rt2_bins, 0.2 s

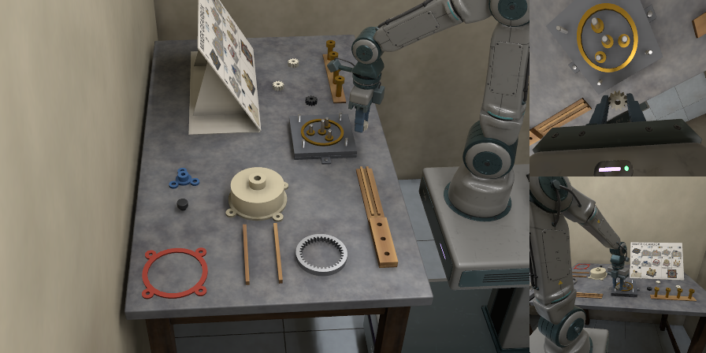R 336 -160 77, 0 0 -100, -44 -90 0, 32. Base. Camera 657 1277 1161, -4 -75 -66, -100 5 0

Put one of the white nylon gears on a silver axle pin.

0 161 124 139 128 128 122 255 128 128 128
